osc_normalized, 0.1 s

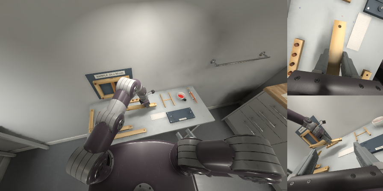R 225 -287 206, 92 38 -7, 32 -86 -41, 94. L 513 -65 120, 8 -22 -97, -95 -31 0, 33. Base. Camera 15 -7 938, 59 -3 -80, -6 -100 0

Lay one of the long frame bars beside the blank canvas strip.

[0.000, 0.000, 0.000, 0.000, 0.000, 0.000, -1.00, -0.023, -0.002, 0.000, -0.002, -0.004, 0.112, 0.51, 0.000, 0.000, 0.000]
